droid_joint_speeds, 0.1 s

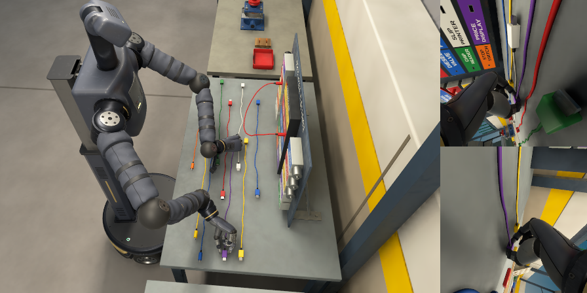R joints 69 59 -123 103 4 -85 71, 457 -478 13, -6 -82 -57, 100 -7 0, 7, tips 15 30 124, 16 60 125, 7 44 73, -10 41 65, -21 39 58. L joints 59 -1 -108 73 15 -109 63, 509 58 13, 7 81 -58, -100 8 -1, 7, tips 15 -31 124, 15 -63 126, 6 -44 74, -10 -40 66, -21 -38 59. Torso joints 737. Base. Camera 435 -960 1260, 0 62 -78, 100 -1 0

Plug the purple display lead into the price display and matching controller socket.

[0.00, 0.00, 0.00, 0.00, 0.00, 0.00, 0.00, 1.00, 0.000, 0.010, -0.003, 0.000, 0.000, 0.000, 0.000, 0.001, -0.016, 0.000, 0.000, 0.000, 0.000, 0.000, 0.000, 0.00, 0.00, 0.00, 0.00, 0.00, 0.00, 0.00, 1.00, 0.005, -0.037, -0.013, 0.006, 0.032, -0.014, 0.000, -0.003, -0.010, 0.000, 0.000, 0.000, 0.000, 0.000, 0.000, 0.000, 0.000, 0.000, 0.00]
